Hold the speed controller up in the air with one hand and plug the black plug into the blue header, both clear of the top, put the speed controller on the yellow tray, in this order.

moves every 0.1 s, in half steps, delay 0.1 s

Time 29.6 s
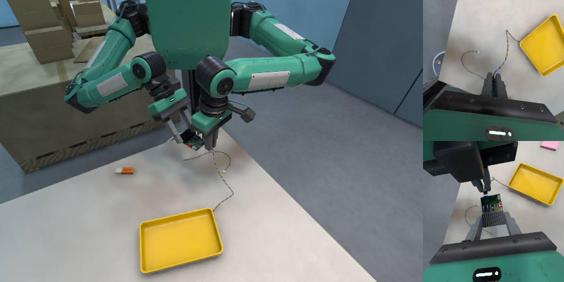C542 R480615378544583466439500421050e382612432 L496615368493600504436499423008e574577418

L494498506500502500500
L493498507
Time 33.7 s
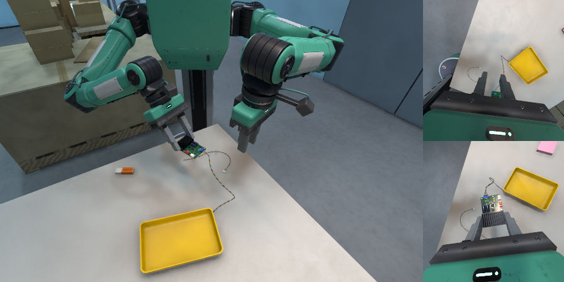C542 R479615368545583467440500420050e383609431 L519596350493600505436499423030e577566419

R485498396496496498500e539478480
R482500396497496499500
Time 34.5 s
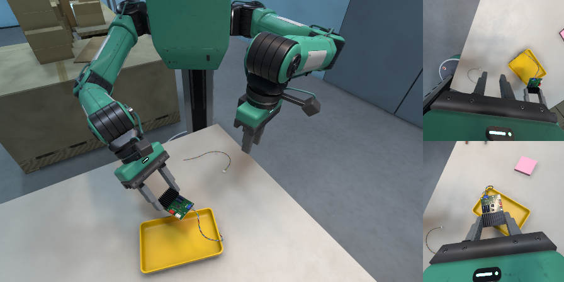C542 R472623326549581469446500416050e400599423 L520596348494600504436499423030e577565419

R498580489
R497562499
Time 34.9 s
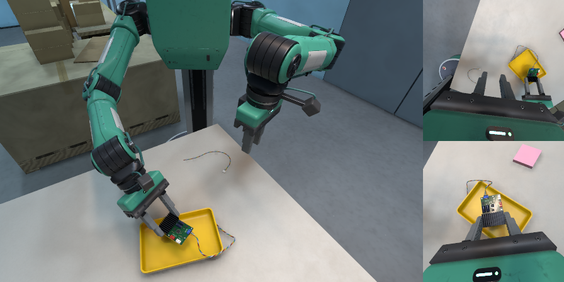C542 R472640322550581469448500415050e405602423 L520596348494600504436499423030e577565419

hold
hold
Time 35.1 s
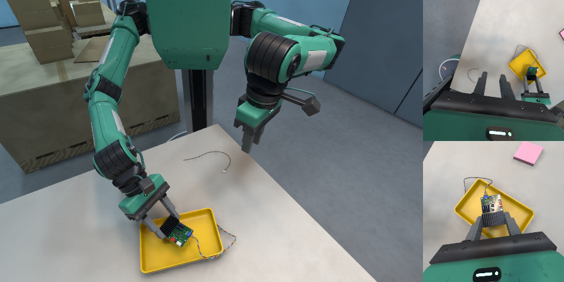C542 R472642322550581469448500415050e405603424 L520596348494600504436499423030e577565419

R499496503
hold
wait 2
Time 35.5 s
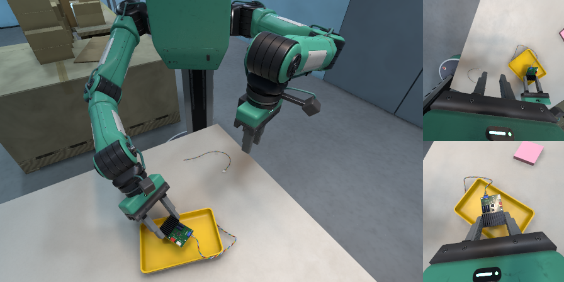C542 R472642322550581469448500415050e405603424 L520596348494600504436499423030e577565419

hold
hold
R498496504
hold
R498496504
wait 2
R499512503
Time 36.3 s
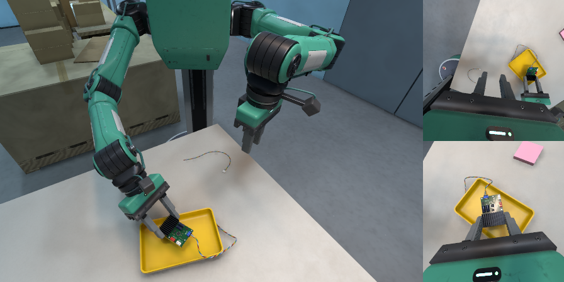C542 R471642322550581469448500415050e404603424 L520596348494600504436499423030e577565419

R499528503
R499544503
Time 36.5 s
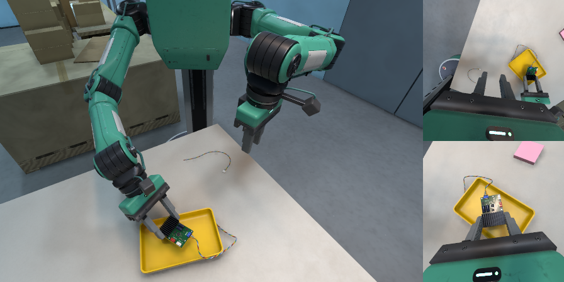C542 R472644322550581469448500415050e405604424 L520596349494600504436499423030e577565419

R497548502
R498538504
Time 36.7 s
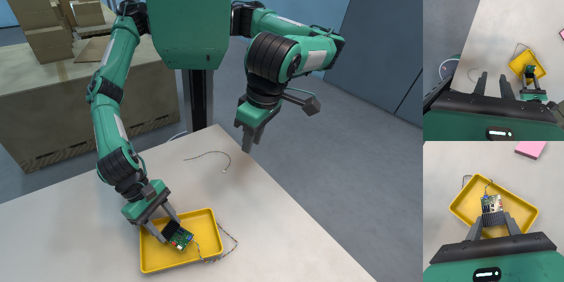C542 R472649322550581469448500415050e406605424 L520596348494600504436499423030e577565419

R498524504
R499512503
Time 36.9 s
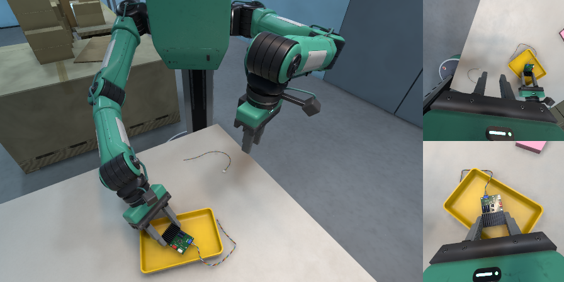C542 R472653322550581469448500415050e407607425 L520596348494600504436499423030e577565419

R498508504
R499504503
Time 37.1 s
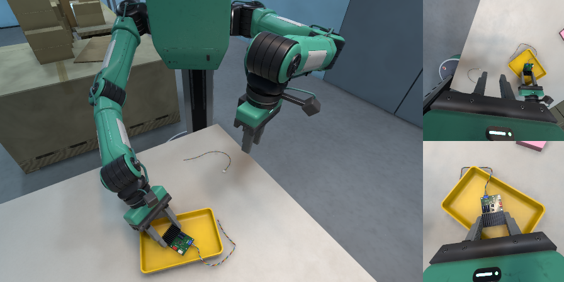C542 R471654322550581469448500415050e407607425 L520596348494600504436499423030e577565419

hold
R499502503500500500500
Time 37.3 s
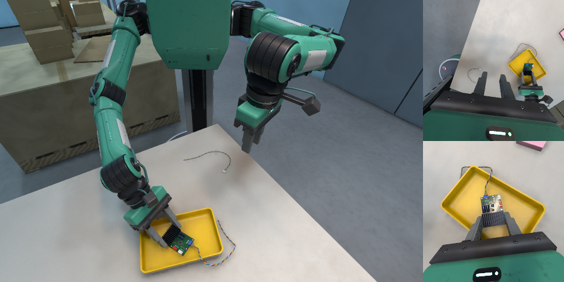C542 R471654322550581469448500415050e407607425 L520596349494600504436499423030e577565419

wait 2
R499500503
R499496503500500500517
hold
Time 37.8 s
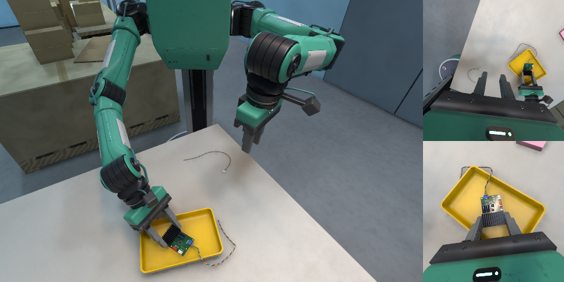C542 R471654322550581469448500415050e407607425 L520596349494600504436499423030e577565419

hold
hold
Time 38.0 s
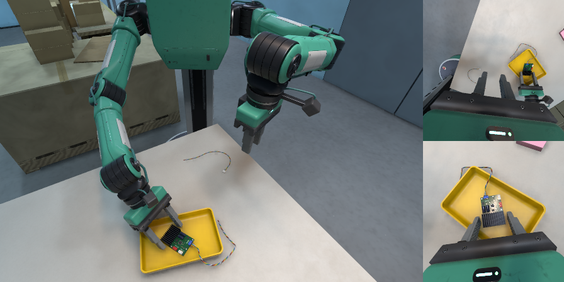C542 R472654322550581469448500415067e407607425 L520596348494600504436499423030e577565419

R498494504
R498482504
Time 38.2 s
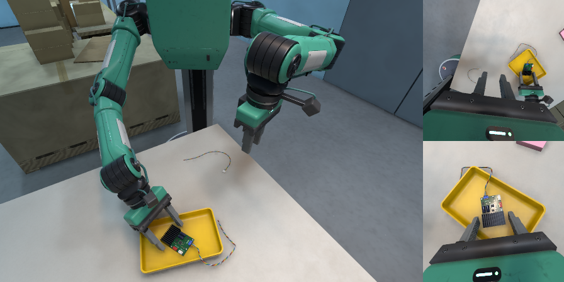C542 R472654322550581469448500415067e407607425 L520596348494600504436499423030e577565419

R498462504
R494436506e494484494
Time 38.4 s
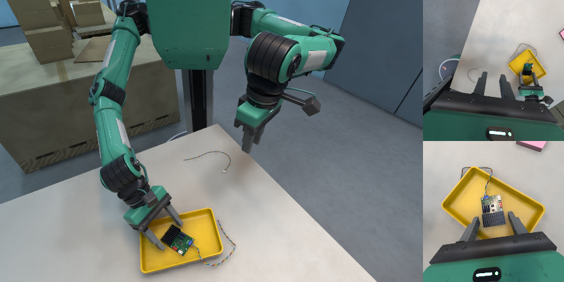C542 R472653322550581469448500415067e407607425 L520596348494600504436499423030e577565419

R489418509
R484412512
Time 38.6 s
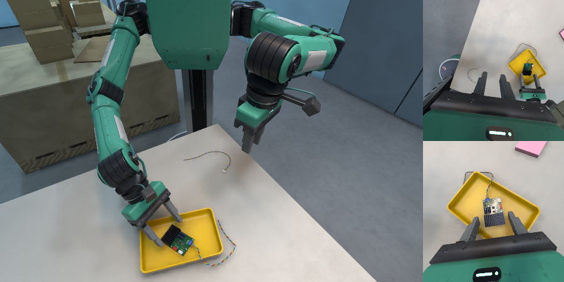C542 R471647322550581469448500415067e405606424 L520596348494600504436499423030e577565419

R481414514
R482434513
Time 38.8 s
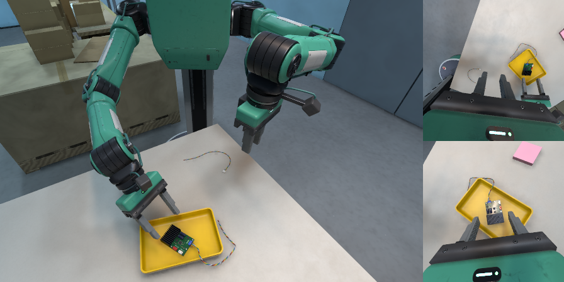C542 R470638323550581469448500415067e402604424 L520596348494600504436499423030e577565419

R488456510
R493478507
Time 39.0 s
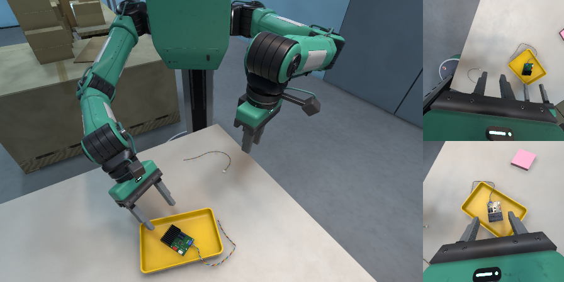C542 R468630324550581469448500415067e399601424 L520596349494600504436499423030e577565419

R498490504
hold
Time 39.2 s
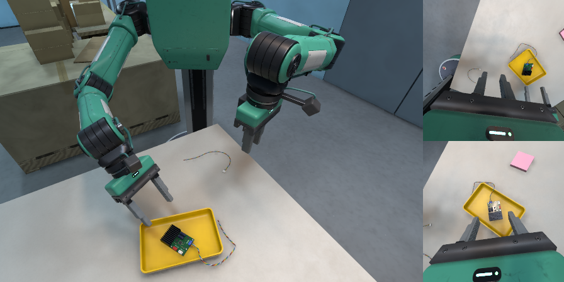C542 R467628325550581469448500415067e398601424 L520596348494600504436499423030e577565419

hold
hold
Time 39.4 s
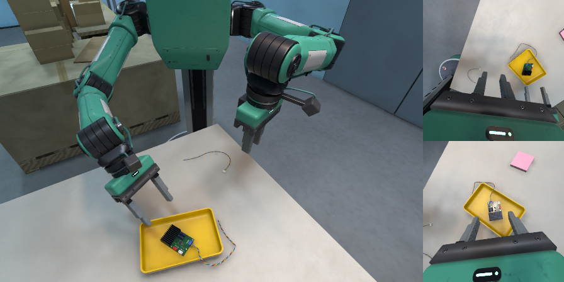C542 R467628325550581469448500415067e398601423 L520596348494600504436499423030e577565419

hold
hold
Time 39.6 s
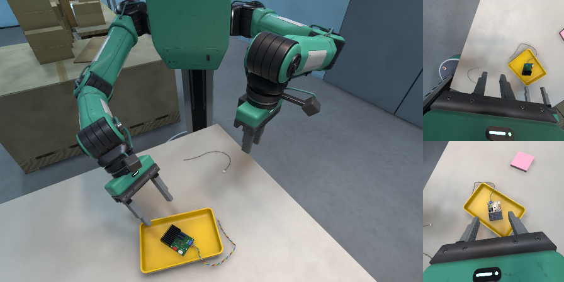C542 R467628325550581469448500415067e398601423 L520596348494600504436499423030e577565419

hold
hold
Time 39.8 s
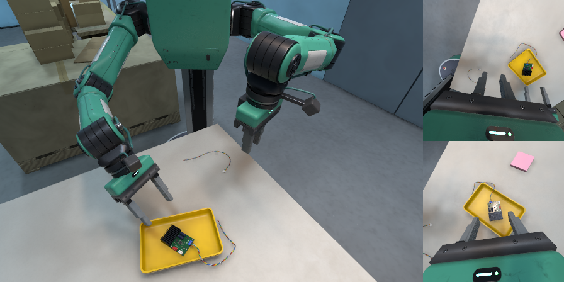C542 R467628325550581469448500415067e398601423 L520596348494600504436499423030e577565419

hold
hold
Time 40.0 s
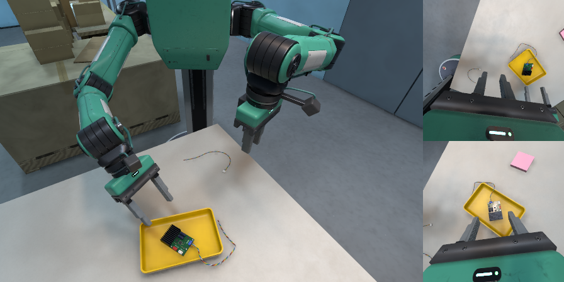C542 R467628325550581469448500415067e398601423 L520596348494600504436499423030e577565419

done
